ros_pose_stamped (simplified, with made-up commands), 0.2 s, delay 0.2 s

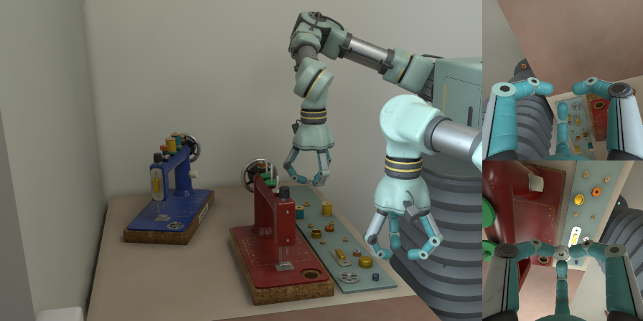R 424 -52 183, 0 0 -100, -96 29 0, 22, tips 0 -22 132, 16 10 132, -15 7 131. L 359 302 167, 0 0 -100, 95 30 0, 33, tips 0 24 133, 21 -12 132, -21 -12 132. Base. Camera 711 1112 600, -10 -95 -29, -99 11 -3
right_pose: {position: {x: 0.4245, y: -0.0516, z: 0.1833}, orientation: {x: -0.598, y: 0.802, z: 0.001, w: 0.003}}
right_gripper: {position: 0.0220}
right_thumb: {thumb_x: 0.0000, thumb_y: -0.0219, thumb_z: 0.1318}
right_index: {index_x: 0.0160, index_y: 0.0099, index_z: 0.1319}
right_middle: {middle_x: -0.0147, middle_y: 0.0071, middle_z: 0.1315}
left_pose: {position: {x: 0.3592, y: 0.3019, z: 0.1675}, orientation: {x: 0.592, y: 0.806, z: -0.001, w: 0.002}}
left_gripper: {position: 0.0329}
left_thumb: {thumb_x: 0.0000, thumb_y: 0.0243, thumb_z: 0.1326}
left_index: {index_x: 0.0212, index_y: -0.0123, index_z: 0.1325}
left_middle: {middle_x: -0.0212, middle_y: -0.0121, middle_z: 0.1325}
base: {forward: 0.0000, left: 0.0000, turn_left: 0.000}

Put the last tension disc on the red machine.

right_pose: {position: {x: 0.5023, y: 0.0045, z: 0.2513}, orientation: {x: -0.694, y: 0.720, z: 0.001, w: 0.001}}
right_gripper: {position: 0.0074}
right_thumb: {thumb_x: 0.0000, thumb_y: -0.0099, thumb_z: 0.1239}
right_index: {index_x: -0.0003, index_y: -0.0008, index_z: 0.1193}
right_middle: {middle_x: 0.0019, middle_y: -0.0002, middle_z: 0.1184}
left_pose: {position: {x: 0.3593, y: 0.3020, z: 0.1674}, orientation: {x: 0.592, y: 0.806, z: -0.001, w: 0.002}}
left_gripper: {position: 0.0332}
left_thumb: {thumb_x: 0.0000, thumb_y: 0.0244, thumb_z: 0.1327}
left_index: {index_x: 0.0214, index_y: -0.0126, index_z: 0.1326}
left_middle: {middle_x: -0.0217, middle_y: -0.0126, middle_z: 0.1326}
base: {forward: 0.0001, left: 0.0000, turn_left: 0.000}
